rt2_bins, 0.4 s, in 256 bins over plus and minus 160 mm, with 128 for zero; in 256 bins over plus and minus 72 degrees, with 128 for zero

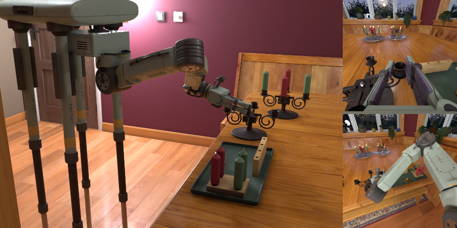R 656 280 926, 97 2 -23, 2 -100 0, 28. Base. Camera 1164 -1002 1324, -53 79 -30, 83 56 0

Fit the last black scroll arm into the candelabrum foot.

0 128 127 121 128 128 128 224 128 128 128
